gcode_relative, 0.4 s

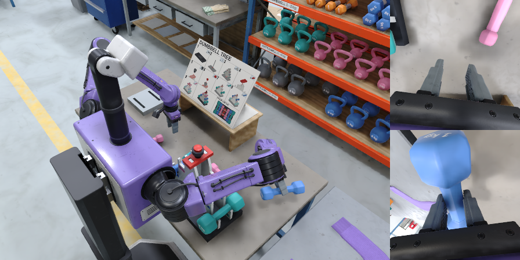R 575 -311 92, 6 -56 -83, 40 77 -49, 31. L 412 250 152, 0 -1 -100, 17 99 -1, 41. Base. Camera -186 -661 1181, 45 56 -70, 77 -64 -1

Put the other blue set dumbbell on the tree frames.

T1 G91 G1 X-33.1 Y5.3 Z19.7 A0.0 B0.3 C-16.5 S14.8
